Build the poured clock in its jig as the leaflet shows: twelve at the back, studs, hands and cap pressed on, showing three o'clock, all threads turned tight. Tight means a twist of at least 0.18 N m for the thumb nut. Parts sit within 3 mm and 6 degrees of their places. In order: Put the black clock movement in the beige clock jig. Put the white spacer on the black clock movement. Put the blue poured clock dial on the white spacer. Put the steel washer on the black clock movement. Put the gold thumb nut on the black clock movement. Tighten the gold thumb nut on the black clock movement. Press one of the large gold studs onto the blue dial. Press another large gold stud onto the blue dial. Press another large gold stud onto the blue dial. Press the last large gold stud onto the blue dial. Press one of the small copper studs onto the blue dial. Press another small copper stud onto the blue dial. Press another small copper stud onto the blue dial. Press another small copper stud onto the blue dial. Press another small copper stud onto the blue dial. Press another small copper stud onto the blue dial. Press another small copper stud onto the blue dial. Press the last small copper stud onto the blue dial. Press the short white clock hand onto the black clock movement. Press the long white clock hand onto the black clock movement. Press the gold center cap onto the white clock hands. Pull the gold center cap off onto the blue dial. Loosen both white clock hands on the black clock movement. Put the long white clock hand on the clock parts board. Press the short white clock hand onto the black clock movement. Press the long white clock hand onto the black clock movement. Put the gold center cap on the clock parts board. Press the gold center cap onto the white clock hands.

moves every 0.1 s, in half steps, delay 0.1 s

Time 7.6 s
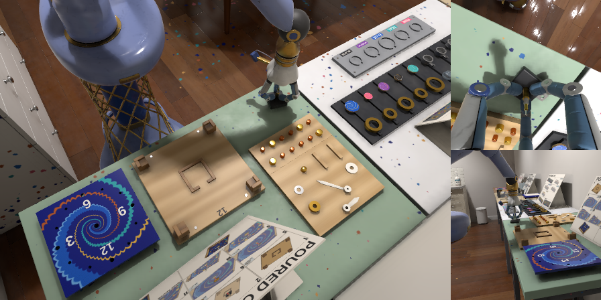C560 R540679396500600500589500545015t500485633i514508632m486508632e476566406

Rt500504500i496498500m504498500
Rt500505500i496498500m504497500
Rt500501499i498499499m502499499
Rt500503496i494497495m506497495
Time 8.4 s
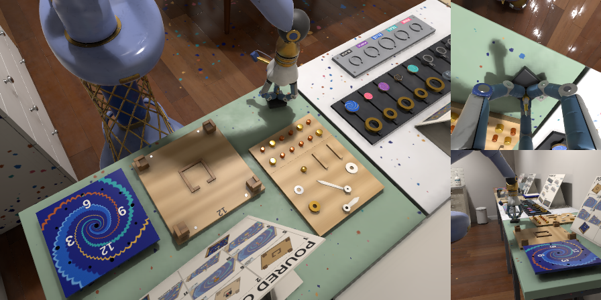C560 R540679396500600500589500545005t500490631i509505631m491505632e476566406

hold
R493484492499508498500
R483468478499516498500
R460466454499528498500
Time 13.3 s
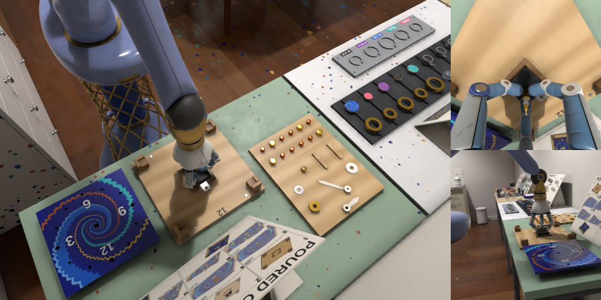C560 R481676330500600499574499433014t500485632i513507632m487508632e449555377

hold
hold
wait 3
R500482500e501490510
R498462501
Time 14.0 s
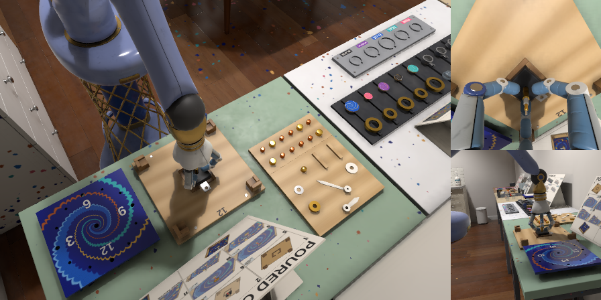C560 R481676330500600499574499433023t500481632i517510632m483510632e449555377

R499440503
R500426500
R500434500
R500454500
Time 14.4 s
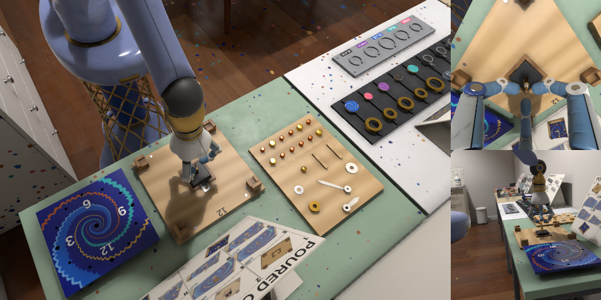C560 R481664330501600499574499433023t500481632i517510632m483510632e446548382

R500476500
hold
hold
R500500500
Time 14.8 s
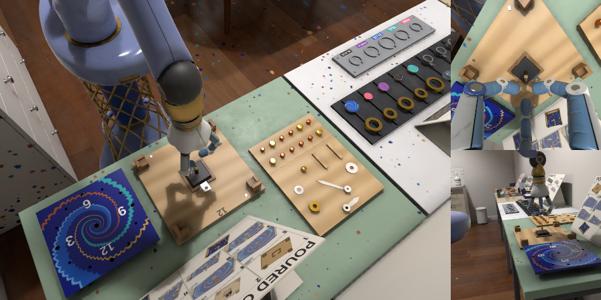C560 R481658330500600499574499433023t500481632i517510632m483510632e445545384

hold
B504502502
B512506505
B519511509
B526515512
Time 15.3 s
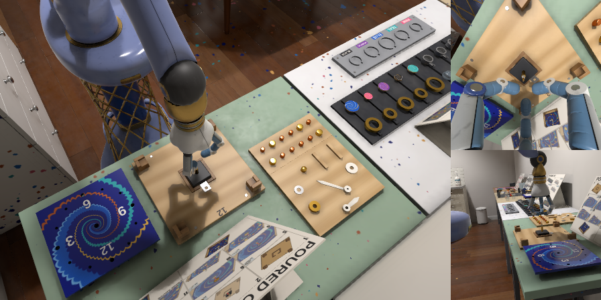C560 R484658330501600499575499433023t500481632i517510632m483510632e447545383

B532518514
B535520516
B538521517
B539522518
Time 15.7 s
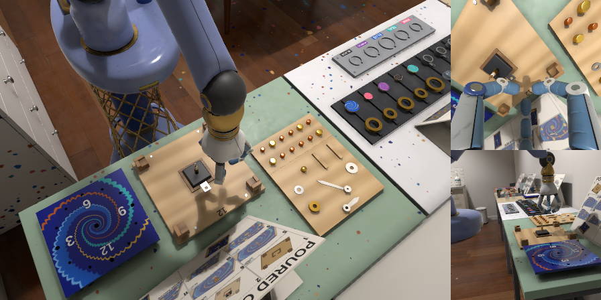C560 R502658325500600499577499437023t500481632i517510632m483510632e463545377

B537521517
B534520515
B529517513
B523513511
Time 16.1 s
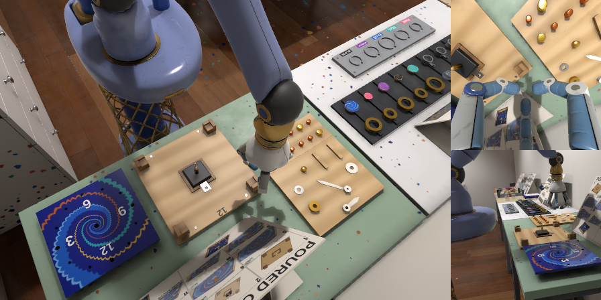C560 R523658320500600499580499441023t500481632i517510632m483510632e482545370

B517509508
hold
hold
hold
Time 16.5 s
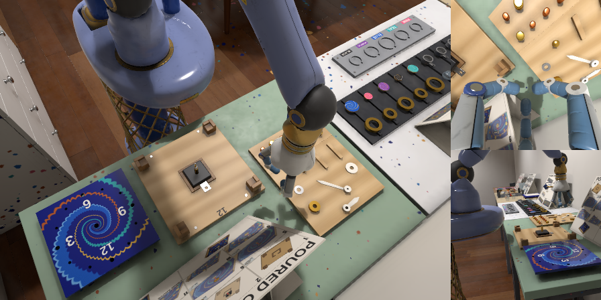C560 R533658319500600499582499443023t500481632i517510632m483510632e490545368

hold
R518500505500508500500t500499500i501501500m499500500
R533500512500520500500t500493500i506503500m494503500
R558500517500532500500t500490500i508505500m492505500
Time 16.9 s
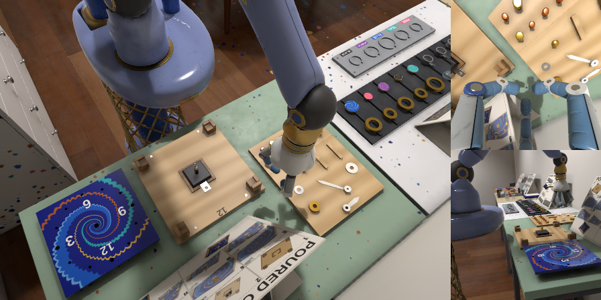C560 R534658319500600499580499441023t500480632i517510632m483510632e491545368

R579500523500544500500t500492500
R593500529500552500500
R600500531500556500500
R605504532500558500500
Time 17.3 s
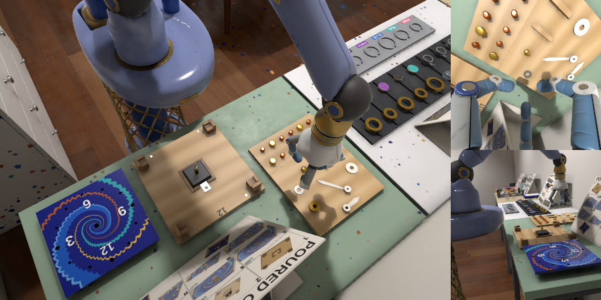C560 R547658323500600499562500422040t500471632i524514632m476514632e501552372

R603508532499556498500
R598520532499556498500
R593534529501556497500
R577554524501554497500
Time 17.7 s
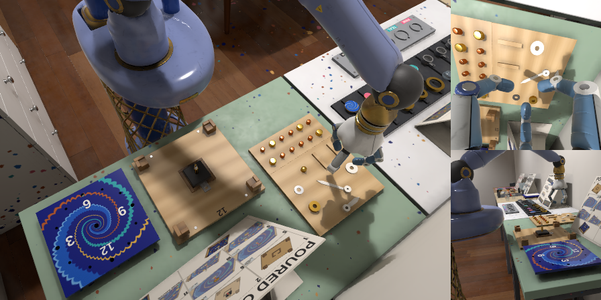C560 R572660331499600499518500402042t500471632i525515632m475515632e513566377

R554566517499550498500
R528558508499536498500
R511544501499524498500
R503522497499512498500
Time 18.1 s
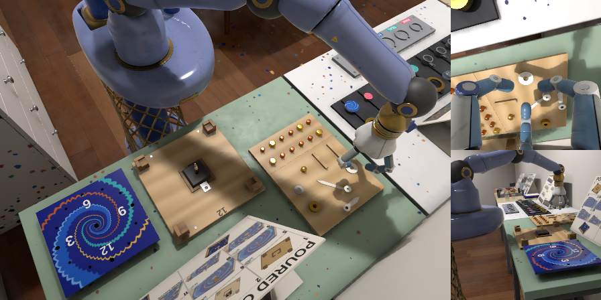C560 R585671335499600500485500401042t500471632i525515632m475515632e521584377

R501506497499504498500
hold
R497500499
hold
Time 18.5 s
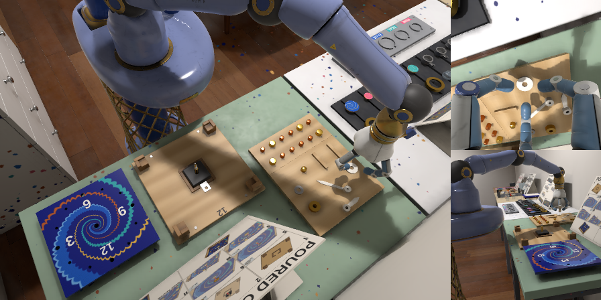C560 R586675335499600500477500403042t500471632i525515632m475515632e521586377

hold
R498514501
R498528501
R498532501
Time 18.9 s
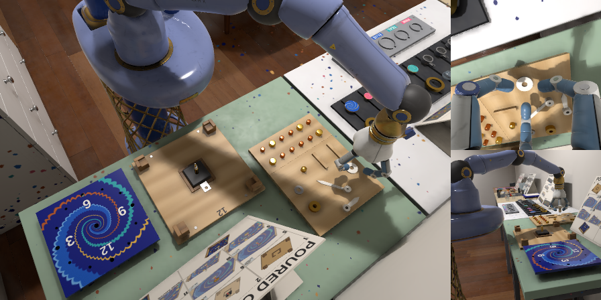C560 R585675335500600500477500403042t500471632i525515632m475515632e521586377

R498526501
R500514500
R500506500
Rm500500501
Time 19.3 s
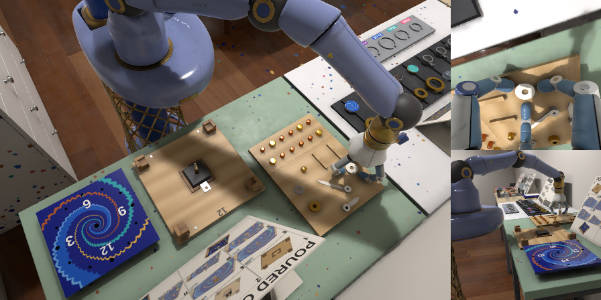C560 R585682335500600500477500403042t500471632i525515632m475515632e522590377

Rt500504501i499499501m502499501
Rt500506501i497498501m504498501
hold
Rt500504500i496498500m504498500
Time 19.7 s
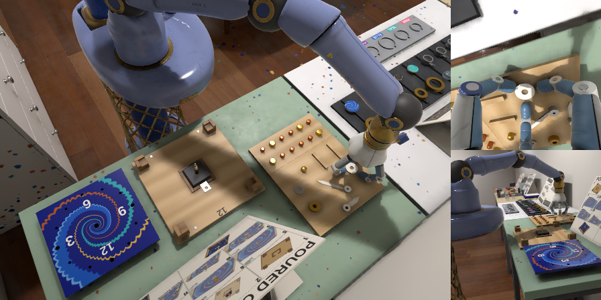C560 R585682335500600500477500403036t500475633i523514632m477514632e522590377

Ri496497500m504497500
Rt500502500i496498500m504497500
Rt500502500i496498500m504498500
Rt500503500i496498500m504498500
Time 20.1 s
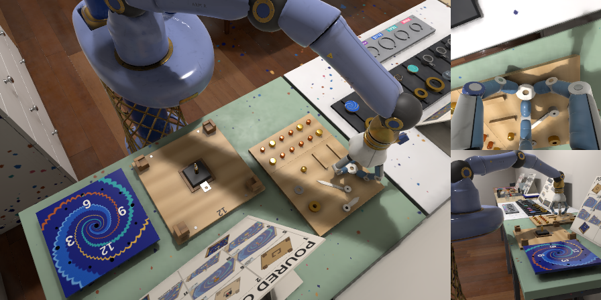C560 R585682335500600500478500403028t500478632i519511632m481511632e522590377

Rt500499500i500500501m500500501
Rt500500499i498498499m502499499
Rt500502498i496498497m504498497
Rm504498498
Rt500503499i496498498
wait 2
R496484501
R490462501
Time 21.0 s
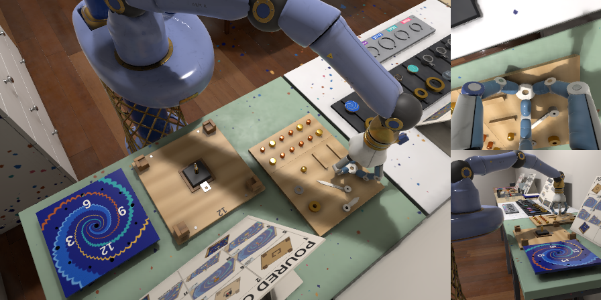C560 R585682335500600500478500403026t500478632i518510632m483510632e522590377

R464444499t500503499i495497498m504497498
R436436497
R408444496500500500500
R391458495
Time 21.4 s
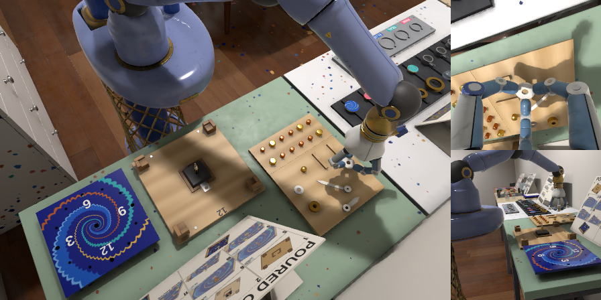C560 R578671335500600500477500403025t500478632i517510632m483510632e518574379

R382472493
R378482493
R379488495
R376492493
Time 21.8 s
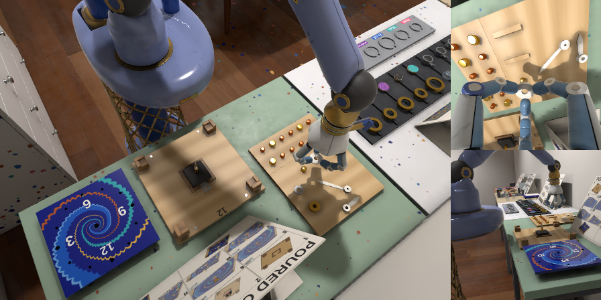C560 R553665333501600499477500403025t500478632i517510632m483509632e507553380

R376496493
R378498493
R376500493
R378500493
